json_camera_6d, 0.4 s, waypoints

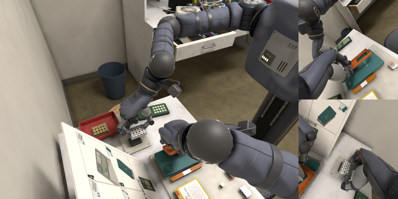R -39 101 600, 7 82 57, -90 29 -31, 25, tips 17 19 107, 17 75 108, 6 43 65, -10 41 59, -21 40 53. L 82 137 525, -1 72 69, 29 66 -69, 0, tips 17 -41 123, 24 -55 125, 6 -54 124, -10 -43 56, -22 -42 51. Base. Camera 1328, 1 -72 -69
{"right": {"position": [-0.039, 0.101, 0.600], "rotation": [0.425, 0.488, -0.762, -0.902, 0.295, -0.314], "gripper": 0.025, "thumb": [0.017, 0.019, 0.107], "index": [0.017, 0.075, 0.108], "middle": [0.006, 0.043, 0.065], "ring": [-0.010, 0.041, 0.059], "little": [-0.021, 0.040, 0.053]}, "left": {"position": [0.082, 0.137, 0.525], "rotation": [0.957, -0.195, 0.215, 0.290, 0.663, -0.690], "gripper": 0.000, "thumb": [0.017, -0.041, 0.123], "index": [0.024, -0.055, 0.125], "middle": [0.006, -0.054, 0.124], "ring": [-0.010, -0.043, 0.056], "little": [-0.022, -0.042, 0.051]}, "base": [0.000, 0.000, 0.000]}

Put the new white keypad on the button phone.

{"right": {"position": [0.001, 0.051, 0.646], "rotation": [0.440, 0.486, -0.755, -0.895, 0.302, -0.327], "gripper": 0.011, "thumb": [0.017, 0.023, 0.106], "index": [0.017, 0.071, 0.107], "middle": [0.006, 0.044, 0.064], "ring": [-0.010, 0.041, 0.058], "little": [-0.021, 0.041, 0.053]}, "left": {"position": [0.082, 0.136, 0.526], "rotation": [0.957, -0.196, 0.214, 0.290, 0.663, -0.690], "gripper": 0.000, "thumb": [0.017, -0.050, 0.120], "index": [0.023, -0.050, 0.123], "middle": [0.006, -0.048, 0.121], "ring": [-0.010, -0.043, 0.056], "little": [-0.022, -0.042, 0.051]}, "base": [0.000, 0.000, 0.000]}
